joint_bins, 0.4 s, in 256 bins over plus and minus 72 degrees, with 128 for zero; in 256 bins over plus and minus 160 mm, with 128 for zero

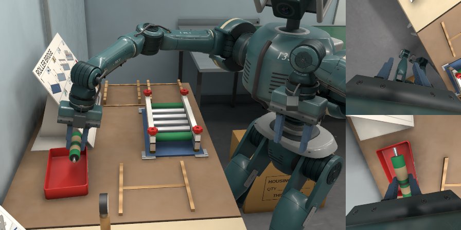R joints 99 16 -109 48 -82 77 -33, 660 -182 92, 19 -8 -98, -88 43 -21, 27. L joints 100 67 -70 131 -67 108 -98, 305 249 202, 0 0 -100, 22 -98 0, 52. Torso joints 351. Base. Camera 977 688 647, -53 -71 -45, -81 59 3

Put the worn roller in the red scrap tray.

126 128 128 127 127 126 127 49 128 128 128 128 128 128 128 120 128 128 128 128
